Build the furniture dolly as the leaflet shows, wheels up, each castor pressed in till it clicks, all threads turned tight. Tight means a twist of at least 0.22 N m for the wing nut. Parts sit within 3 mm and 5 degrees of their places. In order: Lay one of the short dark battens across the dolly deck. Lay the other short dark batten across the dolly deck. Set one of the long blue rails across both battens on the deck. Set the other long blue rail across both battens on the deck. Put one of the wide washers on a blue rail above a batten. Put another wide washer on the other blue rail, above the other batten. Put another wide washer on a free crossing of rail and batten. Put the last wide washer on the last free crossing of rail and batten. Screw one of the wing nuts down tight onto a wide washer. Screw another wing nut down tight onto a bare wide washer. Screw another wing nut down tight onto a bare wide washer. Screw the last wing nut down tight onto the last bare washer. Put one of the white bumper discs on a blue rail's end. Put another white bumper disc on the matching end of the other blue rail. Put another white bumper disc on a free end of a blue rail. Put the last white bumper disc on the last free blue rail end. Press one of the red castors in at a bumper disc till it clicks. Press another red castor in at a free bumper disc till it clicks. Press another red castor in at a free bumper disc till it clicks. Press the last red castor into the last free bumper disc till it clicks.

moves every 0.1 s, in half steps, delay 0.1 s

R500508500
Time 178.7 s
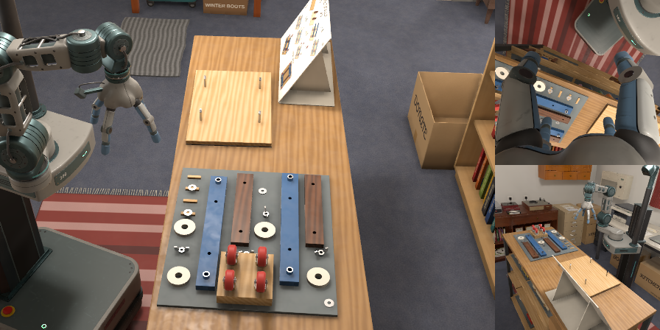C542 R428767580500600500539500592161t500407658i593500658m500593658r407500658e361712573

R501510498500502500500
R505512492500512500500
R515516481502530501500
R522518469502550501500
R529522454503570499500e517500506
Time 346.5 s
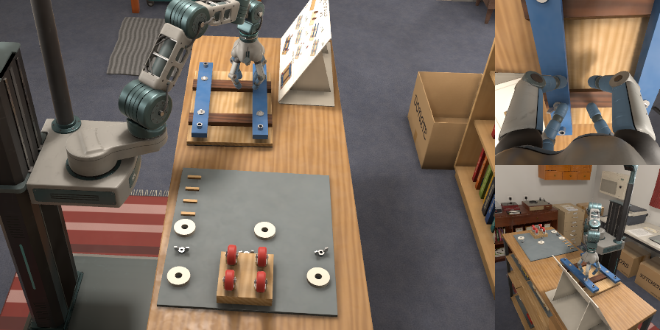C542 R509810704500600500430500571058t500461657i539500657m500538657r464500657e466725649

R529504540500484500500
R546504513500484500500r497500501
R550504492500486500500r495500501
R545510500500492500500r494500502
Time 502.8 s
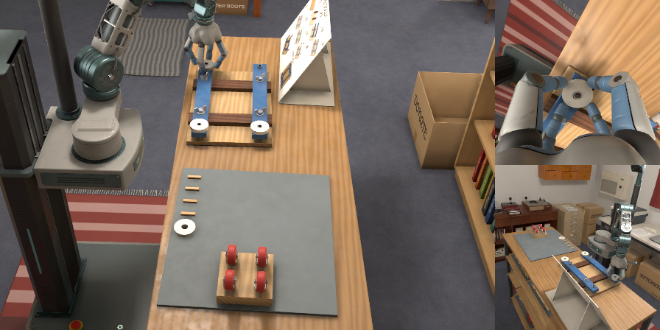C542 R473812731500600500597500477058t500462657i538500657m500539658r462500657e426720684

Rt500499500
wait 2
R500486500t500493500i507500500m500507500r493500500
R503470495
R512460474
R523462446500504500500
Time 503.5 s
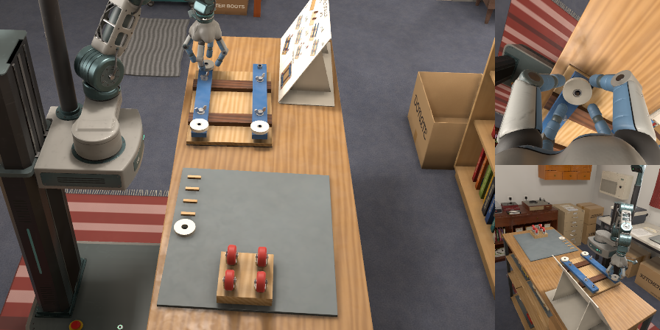C542 R474808730500600500597500477070t500455657i544500658m500544658r456500657e425718681

R537472412499506502500
R545484389499508502500
R546490380500508500500
R538494377500508500500e494484454
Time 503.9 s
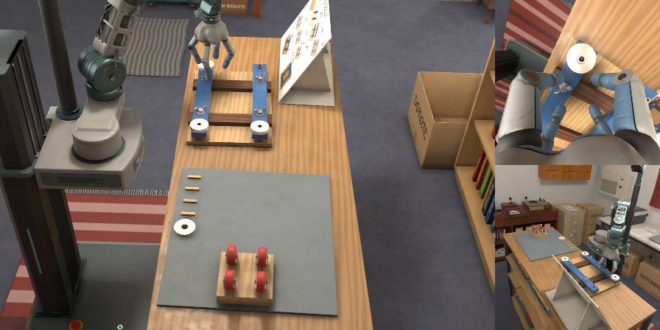C542 R482802710500600500596500473072t500454657i545500658m500545658r455500657e426713671

R529496373499508502500
R521500371497508501500
R519502370498510499500
R516502370500510500500
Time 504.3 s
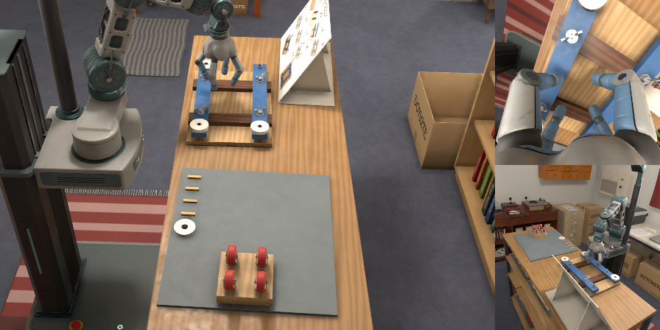C542 R488801683500600501594500467072t500454657i545500658m500546658r455500657e424710661

R512502370499508502500
R512502370497508501500
R508502372497510501500
R504502372497510501500
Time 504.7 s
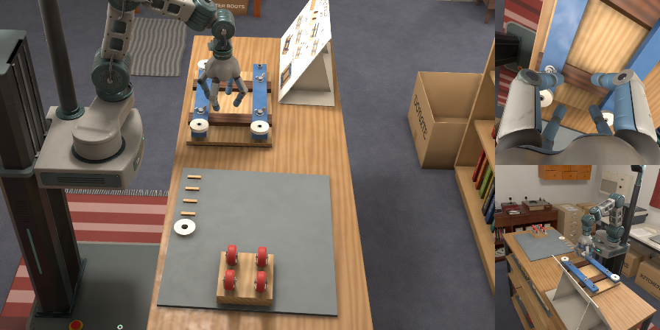C542 R491801655500600501592500461072t500454657i545500658m500546658r455500657e425708654

R498502369499510502500
R496502369500510500500
R490502370498508499500
R487502371497508501500
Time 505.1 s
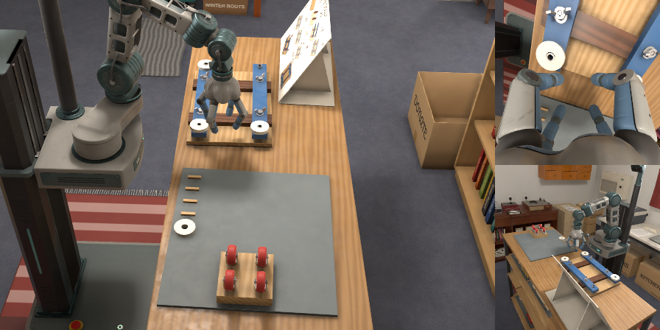C542 R490801627500600501589500455072t500454657i545500658m500546658r455500657e428707648

R482504372499510502500
R480504371499510502500e528506461
R475506372498508499500e526510455
R471508375498508499500e527510451
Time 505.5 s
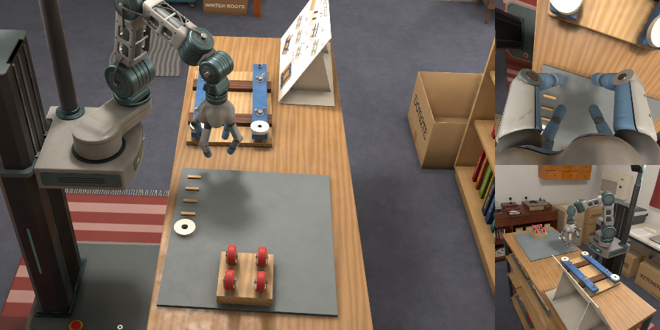C542 R486801600500600501586501449072t500454657i545500658m500546658r455500657e435709638

R469512374497510501500
R466516374499510502500
R459520379498508499500
R455524381498508499500
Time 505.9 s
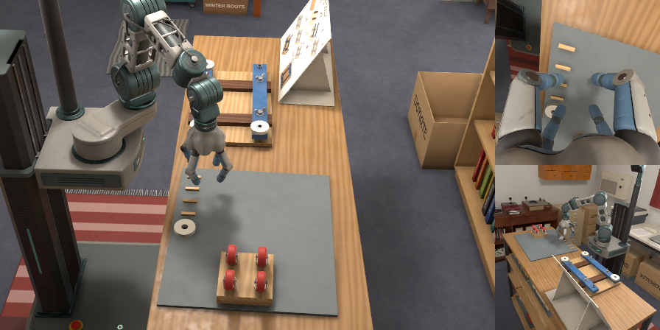C542 R479804573500600501583501444072t500454657i545500658m500546658r455500657e442711624

R454528390497508501500
R456528401499508502500
R467522429
R479514455498504499500
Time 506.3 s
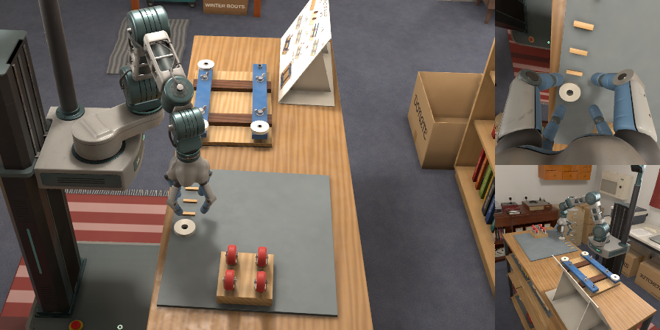C542 R469809551499600501579501439072t500454657i545500658m500546658r455500657e445714609

R491508480
hold
hold
hold
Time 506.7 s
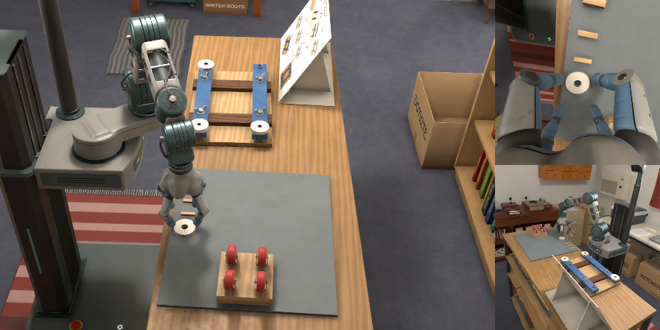C542 R468810546500600500579500438072t500454657i545500658m500546658r455500657e445715607

hold
hold
R499516502
R499532502
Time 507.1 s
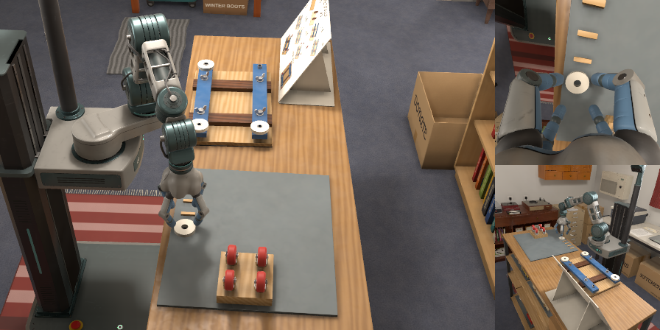C542 R468811547500600500579500438072t500454657i545500658m500546658r455500657e445715607

R500550500499500502500e502518489
R500558500e504520486
R499548502
R500532500
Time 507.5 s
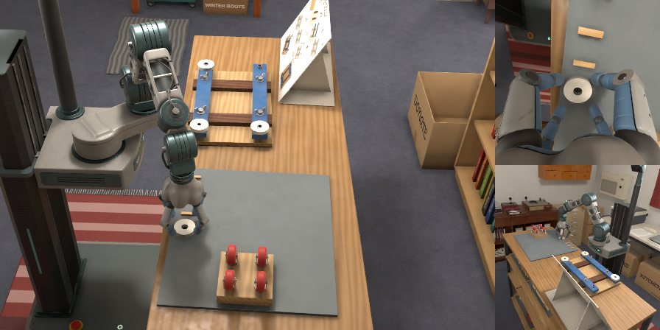C542 R467821547499600500579501438072t500454657i545500658m500546658r455500657e446718604

R500516500
hold
hold
Rt500504500i495500500m500495500r505500500
hold
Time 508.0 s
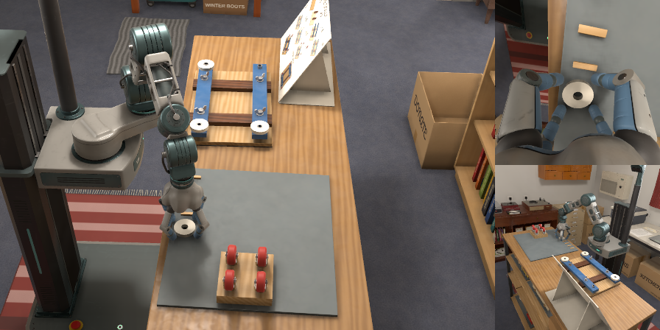C542 R467823547499600500579500438072t500455657i545500658m500545658r455500657e447719603

Rt500504500i495500500m500495500r505500500
Rt500504500i495500500m500495500r505500500
Rt500504500i495500500m500495500r505500500
Rt500504500i495500500m500495500r505500500
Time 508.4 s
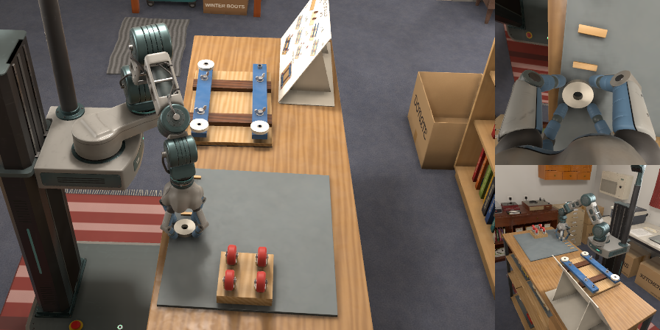C542 R467823547499600500579500438060t500460657i539500657m500539658r461500657e447719603

Rt500504500i495500500m500495500r505500500
Rt500504501i500500499m500499500r500500499
Rt500501500i496500499m500497499r503500499
Rt500503499i492500498m500492498r507500498
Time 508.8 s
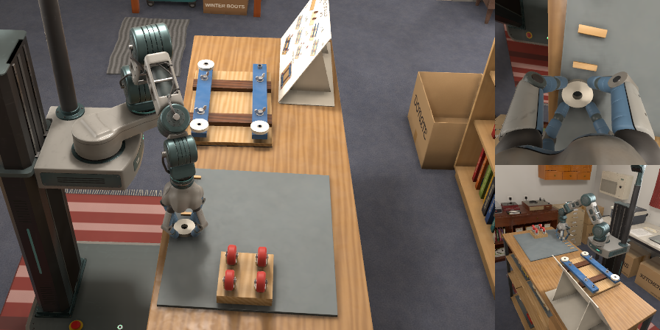C542 R467823547499600500579500438055t500464658i537500658m500537658r463500657e447719603

Rm500492497
hold
Ri494500498
Rm500494498
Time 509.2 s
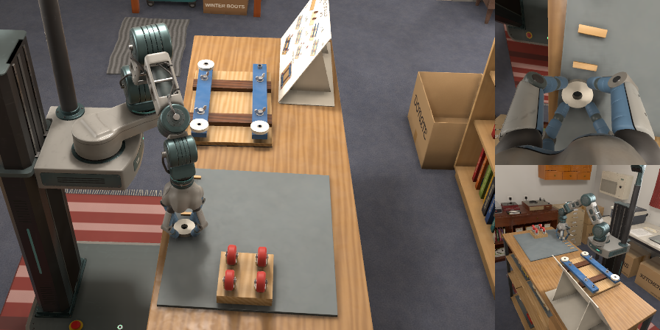C542 R467823547499600500579500438053t500464657i536500658m500536657r464500657e447719603

hold
R500500500
R502488501
R505472503
R518456521
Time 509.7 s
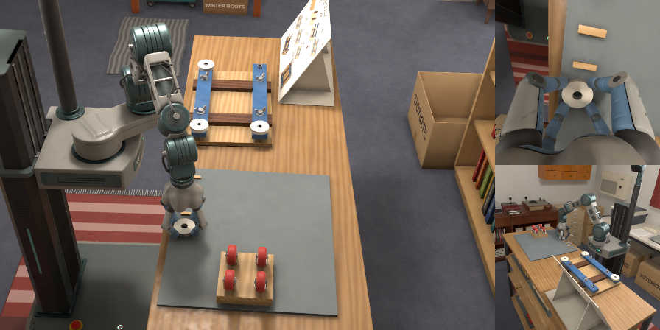C542 R468821547499600500579500438053t500464657i536500657m500536657r464500657e446718605

R537446543
R561448568500498500500
R574454585
R578462597
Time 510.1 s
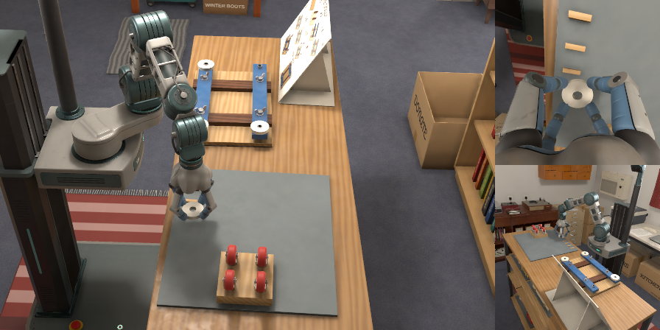C542 R477810558499600499579500439053t500464657i536500657m500536657r464500657e446714616

R575468602
R569480608
R563490614
R561496617
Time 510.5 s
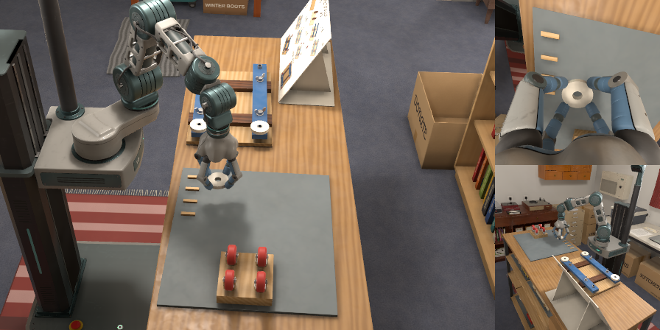C542 R493804580499600499579500439053t500464657i536500657m500536657r464500657e446711629

R558500618
R555502618
R553502622
R550502622e505508541
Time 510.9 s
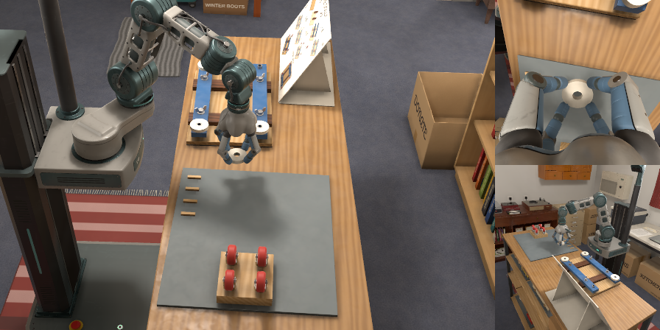C542 R505803606499600499579500439053t500464657i536500657m500536657r464500657e446712638

R546500622e506512542
R542498624
R538498626501498498500
R534498626
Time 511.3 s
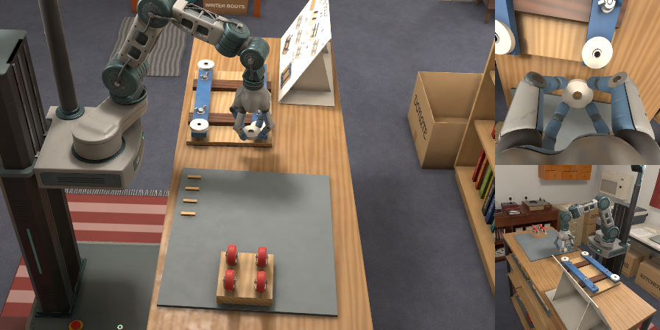C542 R514802632499600499579500439053t500464657i536500657m500536657r464500657e449714647

R531496626
R525494628
R523494628
R519492631
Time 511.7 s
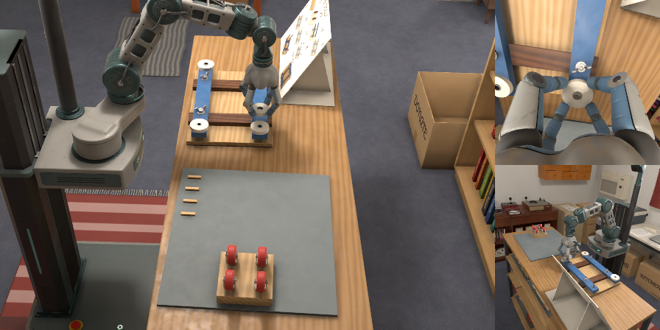C542 R521801660499600499579500439053t500464657i536500657m500536657r464500657e453717657

R517492629e517528551
R511492628502498501500
R504492631
R503492630
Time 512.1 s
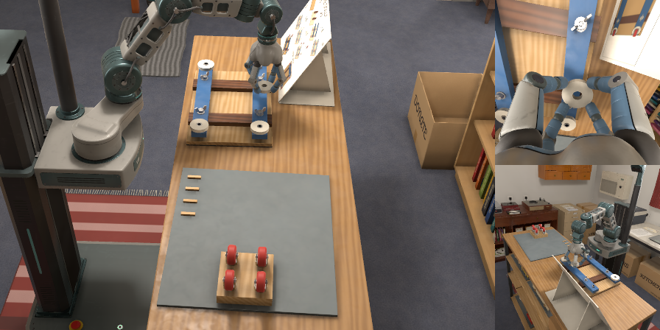C542 R523799688499600499580501440053t500464657i536500657m500536657r464500657e457723668

R498492629
R492492623
R491492611
R493494581
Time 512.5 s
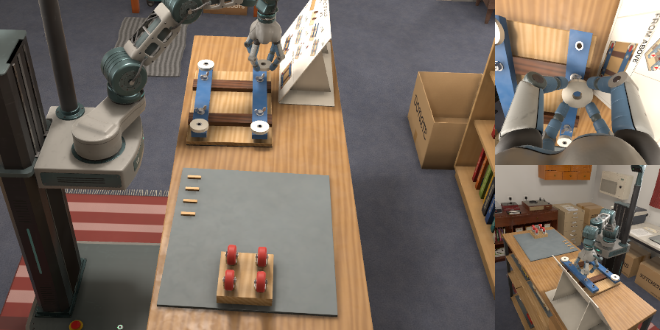C542 R522797715499600499580501440053t500464657i536500657m500536657r464500657e462732680

R495498549
R499500521
R500502504
hold
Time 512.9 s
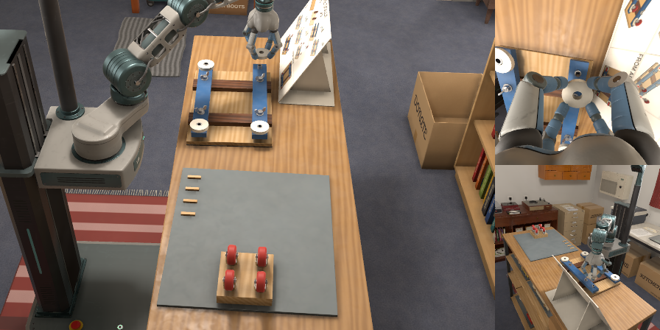C542 R521796725499600499580501440053t500464657i536500657m500536657r464500657e464735683

hold
R498502499
hold
hold
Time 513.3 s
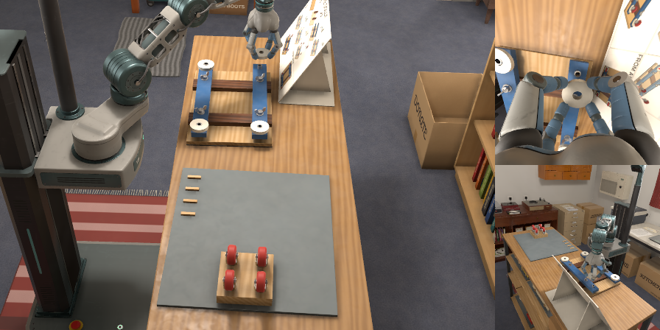C542 R521796725499600500580501440053t500464657i536500657m500536657r464500657e464735682

hold
Re504490493
Re506486490
Re510482485
Re512484481
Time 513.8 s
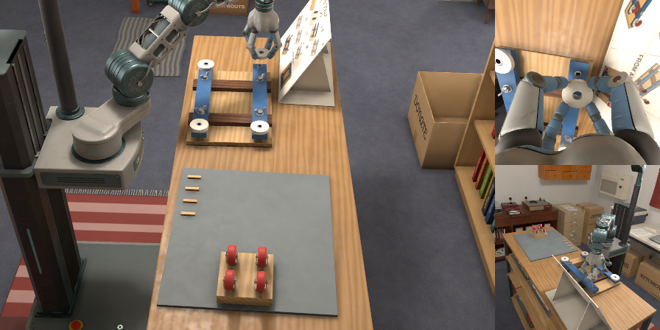C542 R521796725499600500580501440053t500464657i536500657m500536657r464500657e465733681

hold
Re506494490
hold
hold
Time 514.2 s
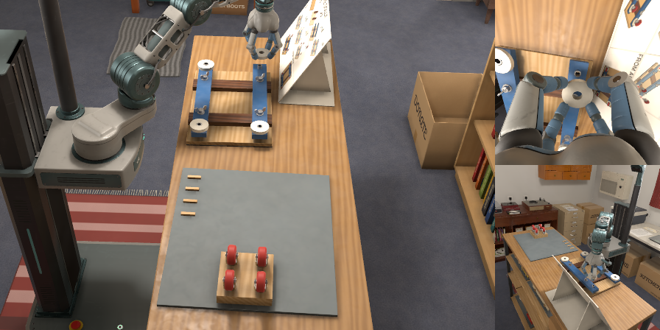C542 R521796725499600500580501440053t500464657i536500657m500536657r464500657e467731679

hold
hold
hold
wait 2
R498512506
